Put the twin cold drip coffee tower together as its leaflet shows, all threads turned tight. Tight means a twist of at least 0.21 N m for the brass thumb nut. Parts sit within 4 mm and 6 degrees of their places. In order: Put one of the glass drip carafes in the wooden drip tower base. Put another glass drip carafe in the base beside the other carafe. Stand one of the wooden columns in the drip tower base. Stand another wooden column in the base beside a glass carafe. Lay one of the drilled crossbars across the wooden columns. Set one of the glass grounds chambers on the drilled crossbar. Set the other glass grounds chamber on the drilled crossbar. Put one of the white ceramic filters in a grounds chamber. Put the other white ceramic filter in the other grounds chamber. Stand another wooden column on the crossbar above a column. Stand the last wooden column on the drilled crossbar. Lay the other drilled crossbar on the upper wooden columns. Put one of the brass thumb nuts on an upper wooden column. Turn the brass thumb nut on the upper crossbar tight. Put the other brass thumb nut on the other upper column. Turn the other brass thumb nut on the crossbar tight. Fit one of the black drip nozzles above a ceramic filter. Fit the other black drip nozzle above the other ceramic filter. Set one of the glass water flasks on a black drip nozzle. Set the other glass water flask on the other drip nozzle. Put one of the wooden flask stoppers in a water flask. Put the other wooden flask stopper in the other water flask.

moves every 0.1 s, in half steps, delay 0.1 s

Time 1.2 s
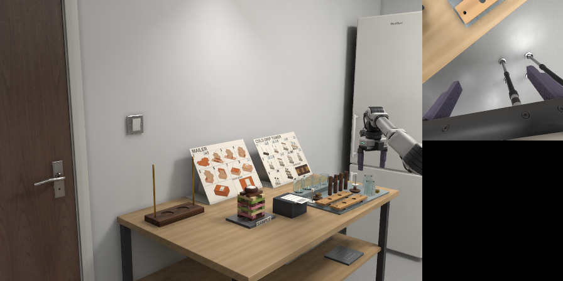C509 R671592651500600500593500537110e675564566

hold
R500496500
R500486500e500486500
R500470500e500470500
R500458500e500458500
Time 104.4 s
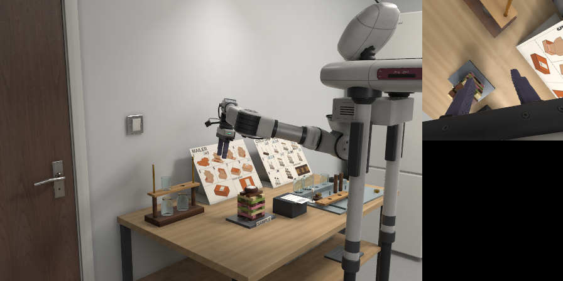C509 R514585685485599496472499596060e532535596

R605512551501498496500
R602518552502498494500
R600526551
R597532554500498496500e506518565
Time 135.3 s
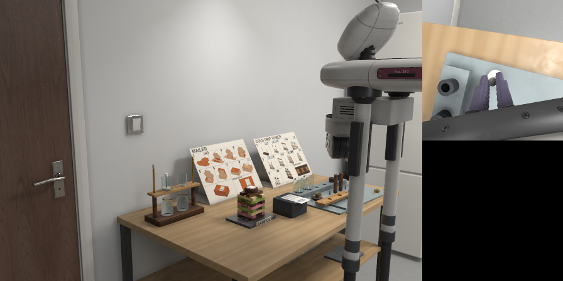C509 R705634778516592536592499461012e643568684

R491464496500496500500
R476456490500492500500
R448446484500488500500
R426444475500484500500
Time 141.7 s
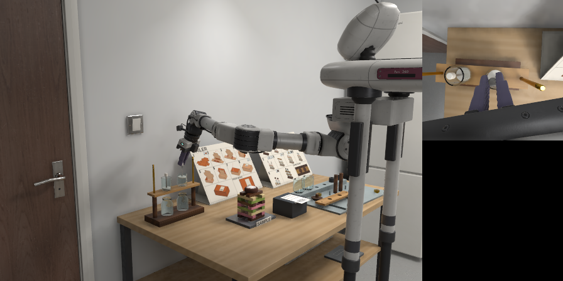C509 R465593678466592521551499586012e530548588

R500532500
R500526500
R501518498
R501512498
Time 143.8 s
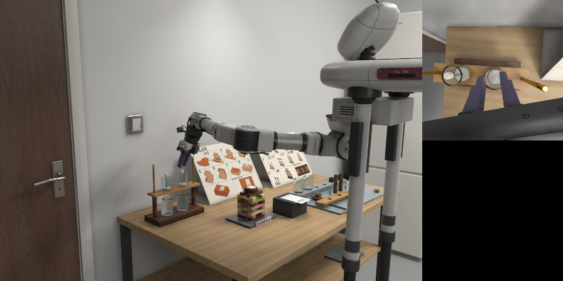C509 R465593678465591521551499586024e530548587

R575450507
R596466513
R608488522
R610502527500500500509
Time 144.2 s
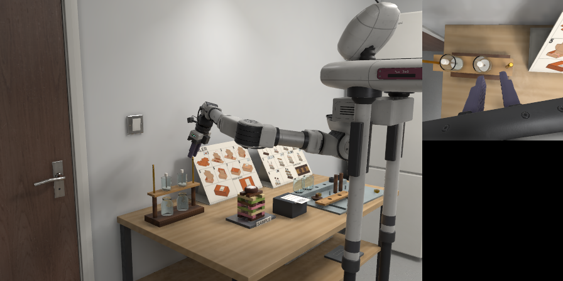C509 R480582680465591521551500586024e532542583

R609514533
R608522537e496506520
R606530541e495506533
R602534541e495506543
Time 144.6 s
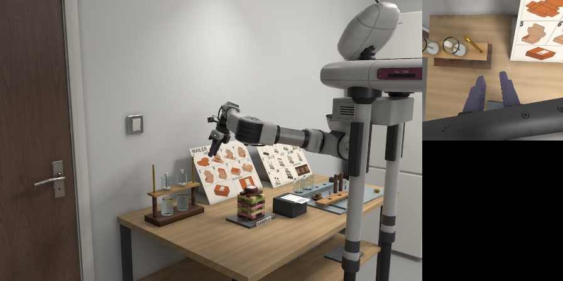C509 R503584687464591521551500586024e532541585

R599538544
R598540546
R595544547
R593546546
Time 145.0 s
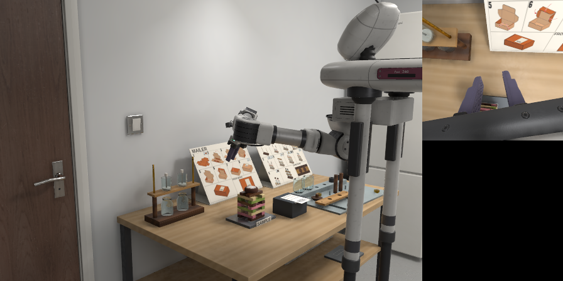C509 R524592696464591521551500586033e531542594

R595542547
R598538546e507518578
R601532543e512520582
R605526540501496498500
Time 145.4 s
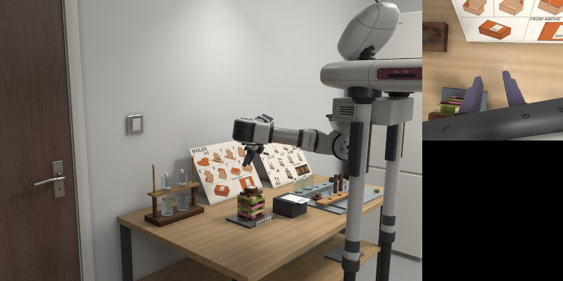C509 R544601707464591521551500586033e531544610

R606520536501494498500
R607518534500492500500
R607514534500490500500
R609514533500488500500
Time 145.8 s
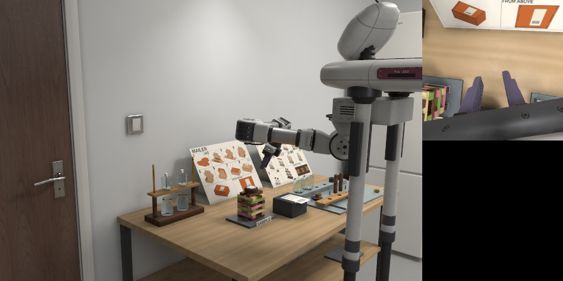C509 R566606715464591520547500588033e536547629

R608512531500488500500
R608512531500490500500e557518590
R608510531500490500500
R610512532501490498500
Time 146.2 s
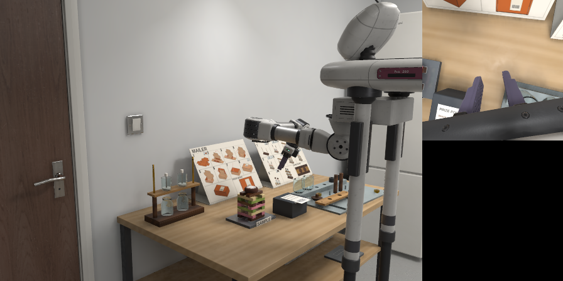C509 R589608722462591516539500592033e546548649

R608510531501488498500e584480581
R608510531500488500500e587476574
R608508531500490500500e589496568
R609510529500490500500
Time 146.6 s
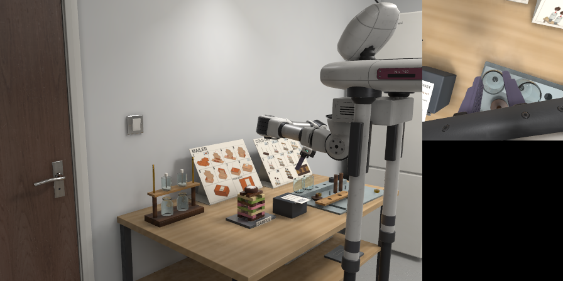C509 R612611729461591513531500595033e563547667

R609510529500490500500e602500558
R609512529500490500500e605486549
R608510531501488498500
R608510531501488498500
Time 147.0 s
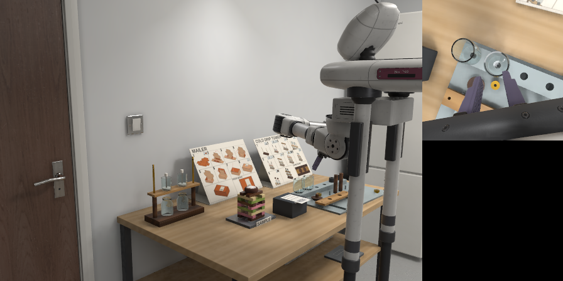C509 R635613735460591509524501597033e584547680

R605514527500490500500
R598514524500492500500
R572512518503494499500
R544510513503496499500
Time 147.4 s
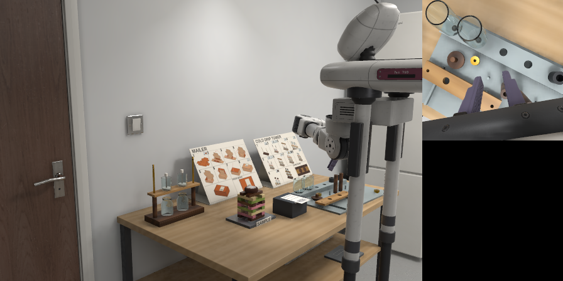C509 R658616742460591505516501599033e608550686

R519506507
R506502502
R500500500500500500500
hold
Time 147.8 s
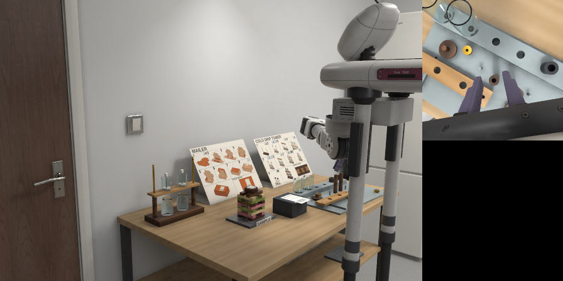C509 R663617743460591505514500599033e614552687

hold
R500514500
R498532499
R498548499
R500554500
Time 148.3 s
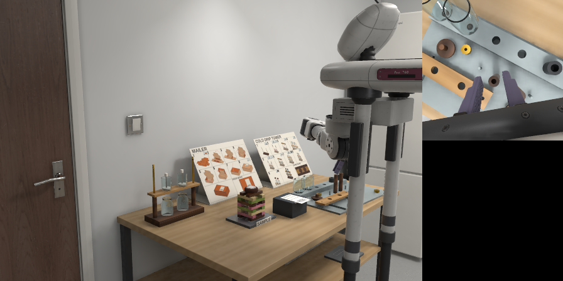C509 R663622743460591505514500599033e614553687

R500544500
R500530500
R500514500
hold
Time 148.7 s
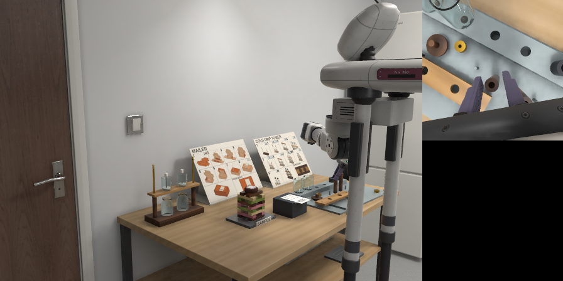C509 R663630743460591505514500599033e615558687

hold
R500500500499500497467
hold
R500500500500500500500
hold
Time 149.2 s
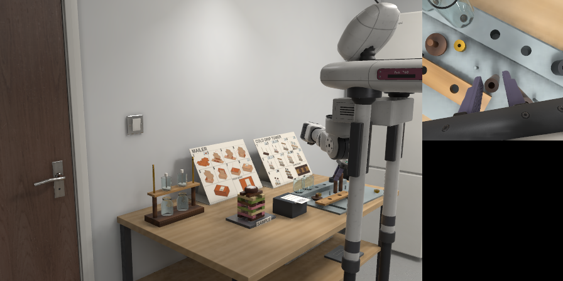C509 R663630743461592505514501599033e615558687

R500500500
hold
hold
hold
R500486500
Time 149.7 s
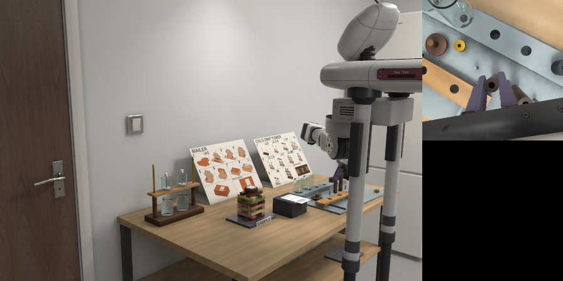C509 R663630743460592505514500599019e615558687

R500472500
R500462500
R498460499
R491456496
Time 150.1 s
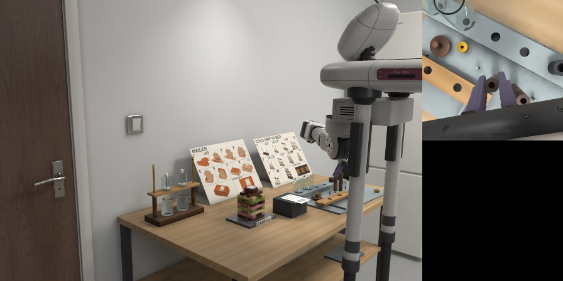C509 R663625743460592505514500599019e614556687

R477450493
R453440483
R430434476e424450486
R413436469e412438477
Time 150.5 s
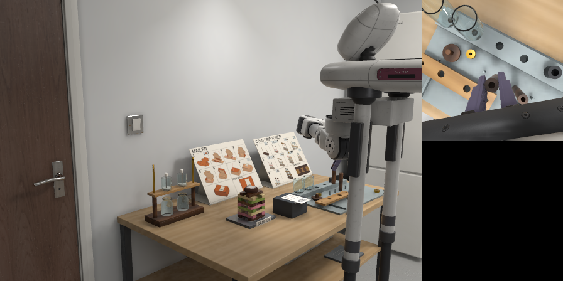C509 R658615741460592506514500599019e608549686

R404446466e407442469
R398456463
R396460463
R395464462
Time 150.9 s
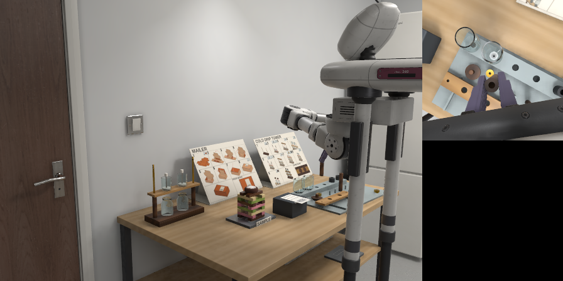C509 R639603734461592506514500599019e588538680

R393468461
R394470459
R395472462
R395474462
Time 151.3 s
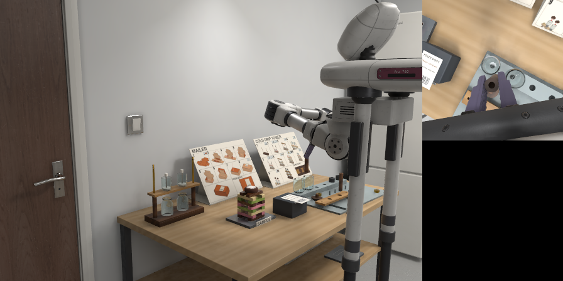C509 R617595726461592506514499599019e568531667

R393474461
R394476459
R394476459e437490416
R393476461
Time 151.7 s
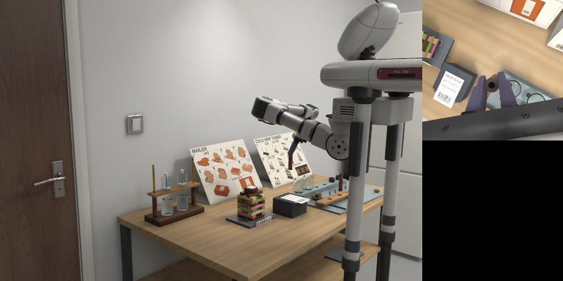C509 R594590717461592506514499599019e553527650

R393476461e446506414
R395476462e451510413
R395478462e459506414
R393476461
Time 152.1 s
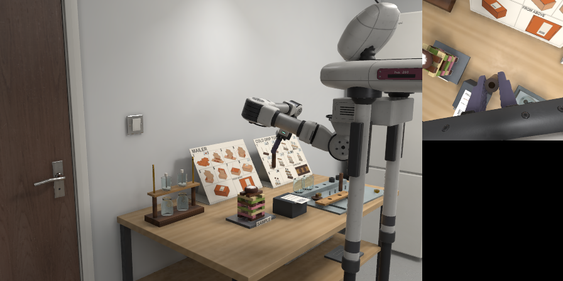C509 R572585708461592506514499599019e541527631

R394476459
R394476459
R395474462
R395474462
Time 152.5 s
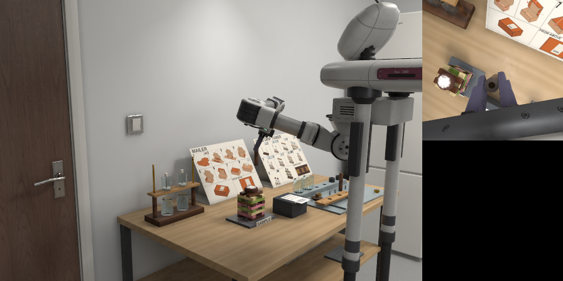C509 R549580700461592506514499599019e536527613

R395474462
R394472459
R393472461e496508445
R395472462
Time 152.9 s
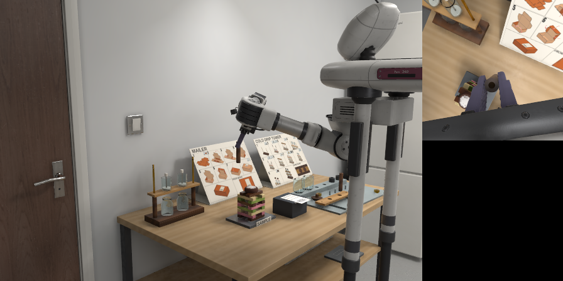C509 R527574691461592506514500599019e534526598

R395472462
R395470462
R395470462
R395472462
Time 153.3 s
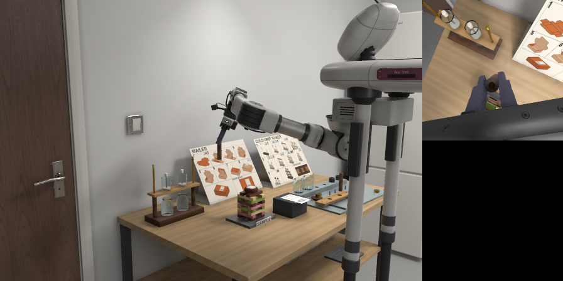C509 R504568682461592506514500599019e535527589

R395472462
R393472461
R395472462
R394474464
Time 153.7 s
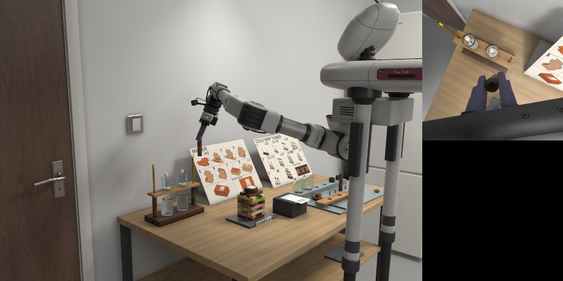C509 R482562673461592506514500599019e535527587

R394476464
R393482461
R394488459
R399498457
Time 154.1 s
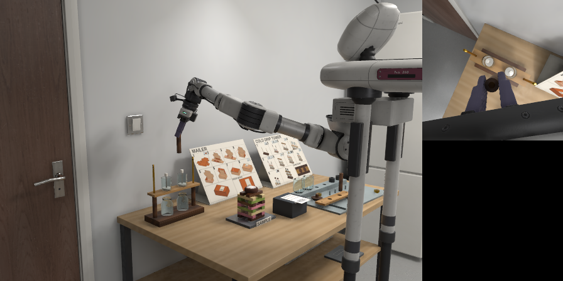C509 R460557665461592506514499599019e534528591

R409506459
R435514468
R461518480
R484514491
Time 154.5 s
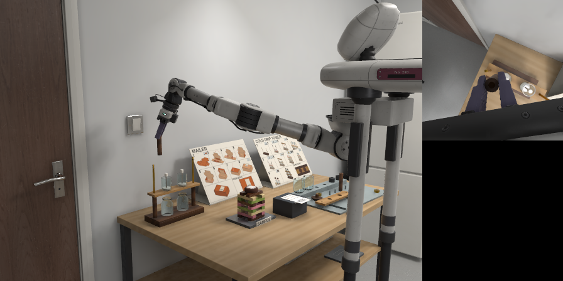C509 R441559656462592506514499599019e533530600

hold
hold
hold
hold
R492504493
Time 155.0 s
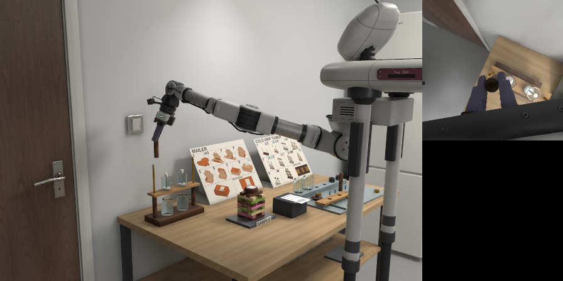C509 R439561655461592506514499599019e533531600

R485512483
R482522480
R485526483
R493526491
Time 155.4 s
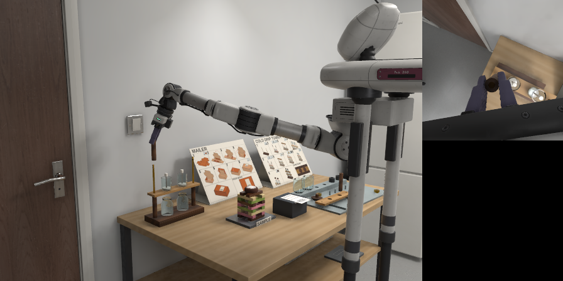C509 R437564651461592506514499599019e533532600

R499522497
R500518500
R500518500
R500518500
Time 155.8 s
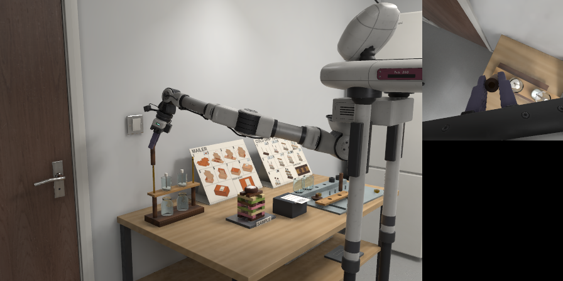C509 R436568651461592506514499599019e532535598

R500518500
R500516500
R500514500
R500508500
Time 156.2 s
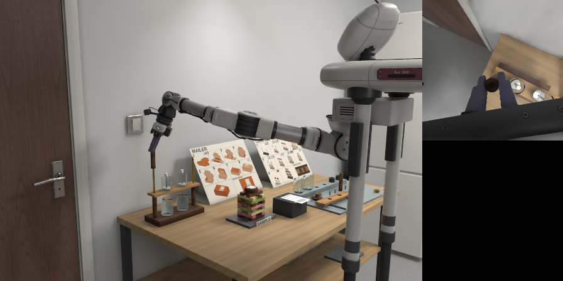C509 R436572651461592506514499599019e532536597

hold
R500500500
hold
R500502500
R500510500
R500524500
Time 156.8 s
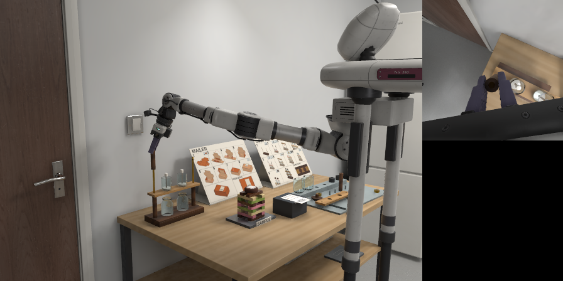C509 R436573651461592506514499599019e531537596

R500546500
R500564500
R500576500
R500574500
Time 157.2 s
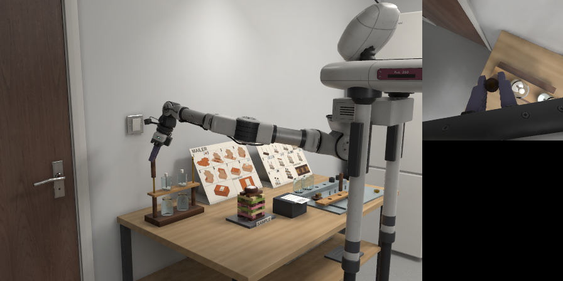C509 R436583651461592506514500599019e531541594

R500566500
R500552500503500499500
R500536500e498524495
R500522500e500520496
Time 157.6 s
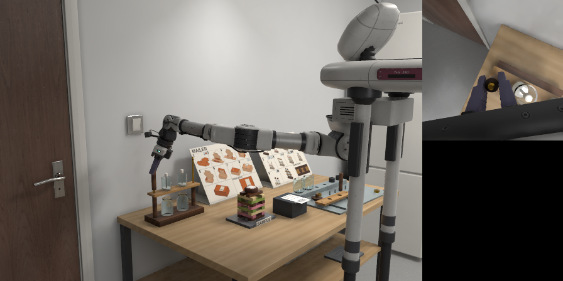C509 R436596651461592507514499599019e530548591

R500512500
R500508500
R500504500
hold
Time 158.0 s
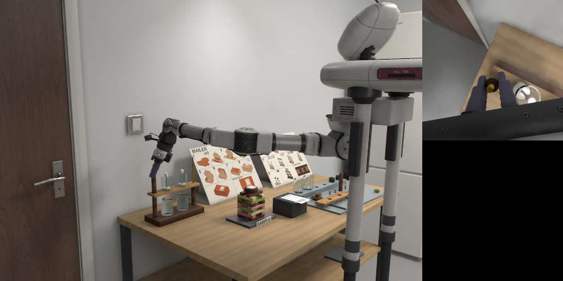C509 R436599651461592507514499599019e530551591

hold
R500500500500500500512
hold
hold
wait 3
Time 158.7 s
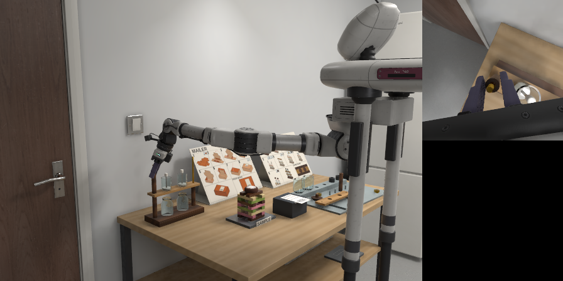C509 R436599651461592507514499599031e530551591

hold
hold
R500484500
R500464500
R500448500
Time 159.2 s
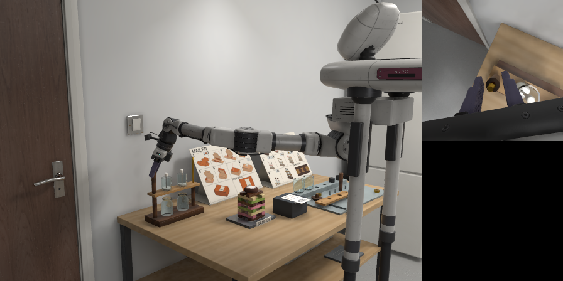C509 R436597651461592507514499599031e530550591

R502444501
R513444501
R527448502
R557450508
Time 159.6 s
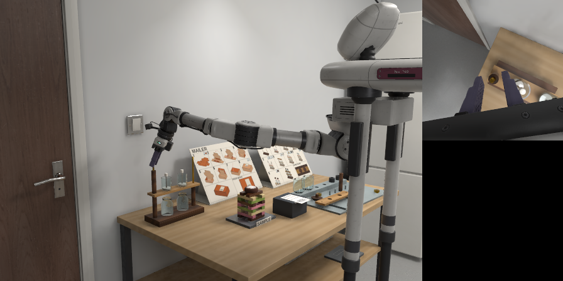C509 R438585651461592507514499599031e530545591

R588452516
R606466526
R614484533
R616500538499498497500
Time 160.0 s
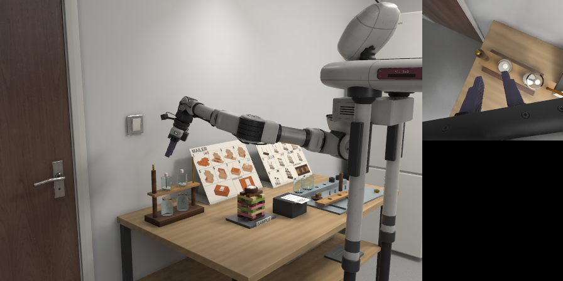C509 R456576655460592507514499599031e533538581

R617508541498498495500
R616514543499498493500e501498498
R616518545499496491503e498506506
R615522546499496491500e497504514
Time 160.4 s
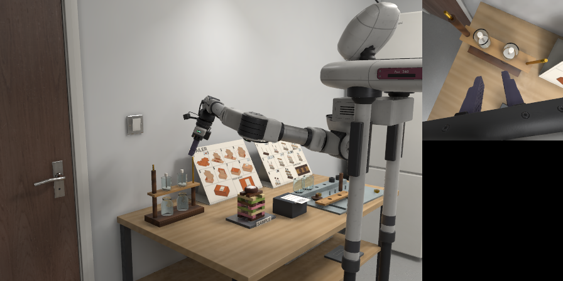C509 R480578664463593505512499599031e534536577

R614524548499496493500
R612524547499496493500
R613524546499496491500
R613524546499496491500
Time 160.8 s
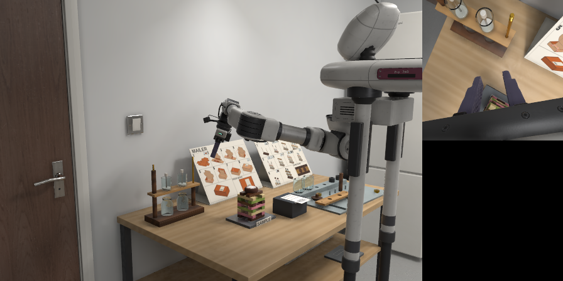C509 R504582674467594504509499600034e533536582

R612522547499496491500
R612522549499496491500
R611522547499496493500
R611520547500496494500
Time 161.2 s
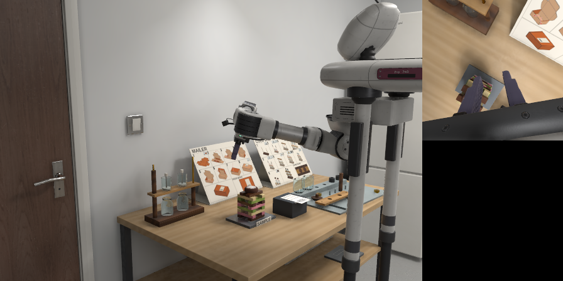C509 R527587685472596502506499600034e532535592

R612516549500496494500e502510576
R614514550499496491500
R614514550499496491500
R612512549501496492500
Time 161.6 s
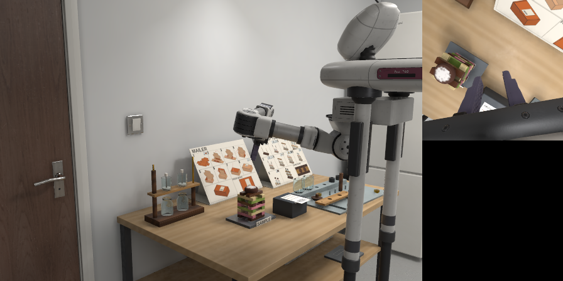C509 R551590696477597501503500600034e532537608

R612508549500496494500
R612506549500496494500
R612506549501496492500
R612506549501496492500
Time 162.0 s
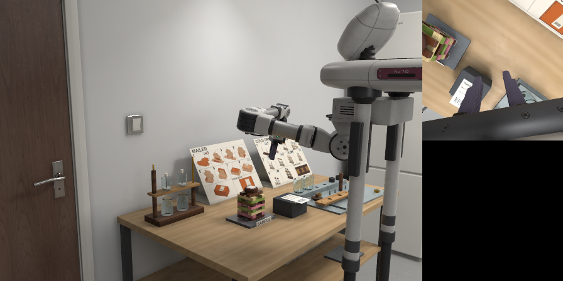C509 R575592706481598501500499600034e537537627

R611506551499496493500
R613506552499496493500
R614508550501496492500
R612512549501496492500
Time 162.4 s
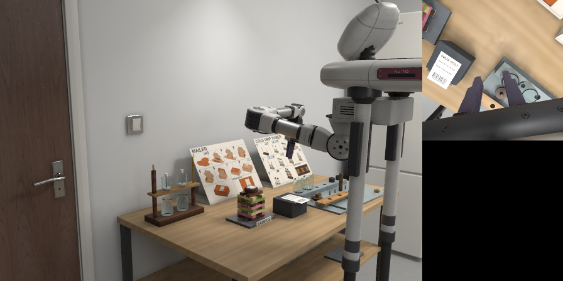C509 R598594718486599499497500600034e546537646

R610516549501496492500
R612520549500496494500
R612522549502496494500e576522569
R610526549503496493500e576528563
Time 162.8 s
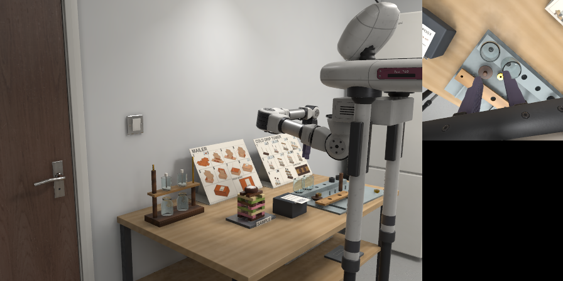C509 R622597728491600499494501600034e560540663

R608530548501496492500
R609534546501496492500
R609536546501496492500
R606540547502496494500
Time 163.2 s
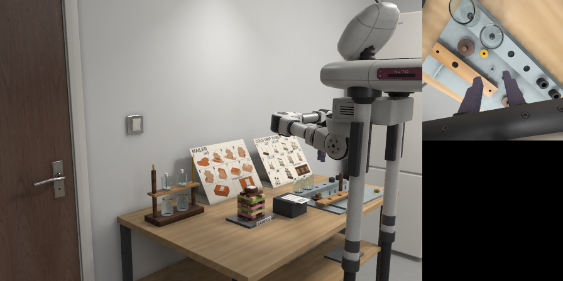C509 R645604738497600499490501600034e578546676

R604542546502496494500
R601544543
R591546541
R567540531
